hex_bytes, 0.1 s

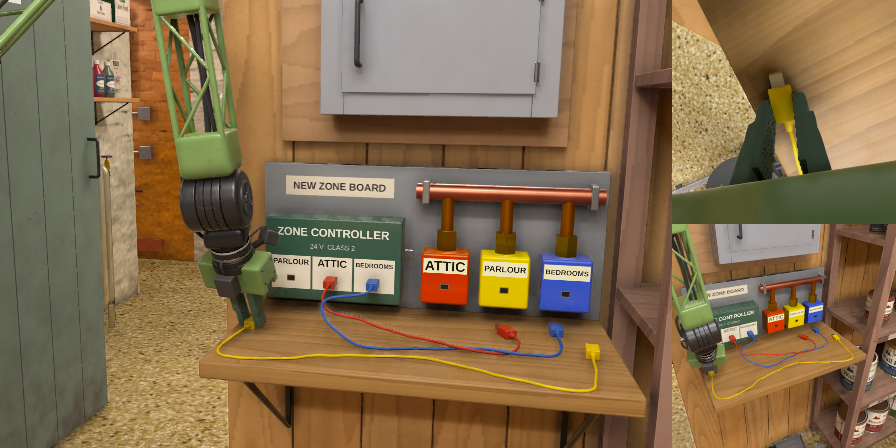R -132 360 1095, 17 91 38, 92 0 -40, 19. Base. Camera 365, 0 17 99, 100 -1 0

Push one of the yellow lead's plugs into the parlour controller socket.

8088007EF800800800FFF800800800
